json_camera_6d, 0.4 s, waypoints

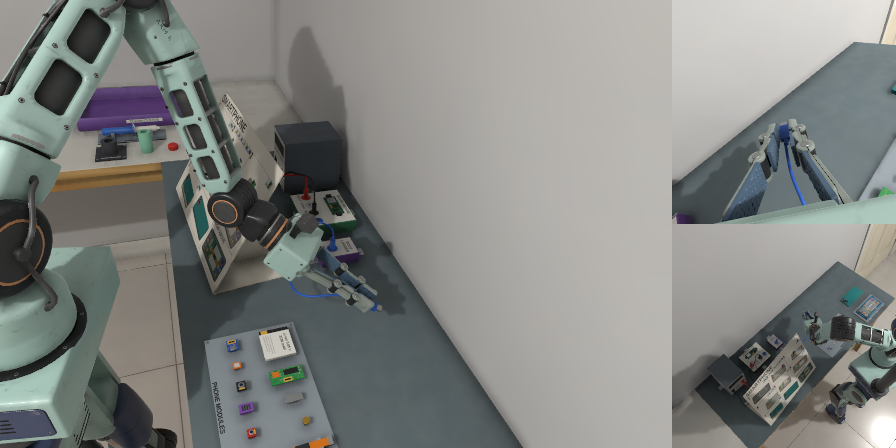R 48 129 814, 79 59 17, -26 57 -78, 15. Base. Camera 702, 8 -80 -60
{"arm": {"position": [0.048, 0.129, 0.814], "rotation": [0.558, -0.573, -0.600, -0.259, 0.567, -0.782], "gripper": 0.015}, "base": [0.000, 0.000, 0.000]}

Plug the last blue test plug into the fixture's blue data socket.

{"arm": {"position": [0.045, 0.024, 0.873], "rotation": [0.865, -0.335, -0.374, -0.119, 0.586, -0.801], "gripper": 0.000}, "base": [0.000, 0.000, 0.000]}
